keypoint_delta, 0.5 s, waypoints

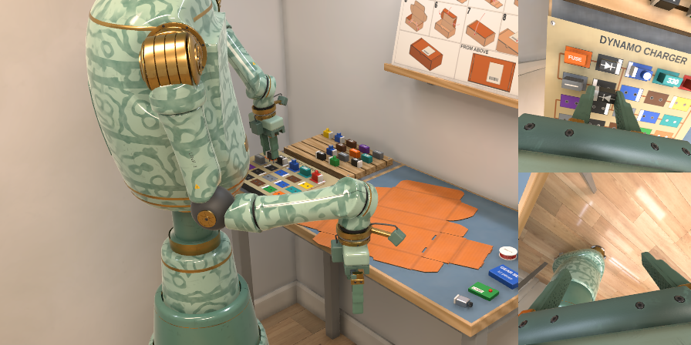R 137 869 1244, 0 100 0, -2 0 -100, 110. L -24 878 1980, 8 100 5, 59 -1 -80, 31. Base. Camera 927, -3 43 90, 100 7 0

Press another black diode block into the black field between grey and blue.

R500500500 L496511498483500524518500476 B500500500
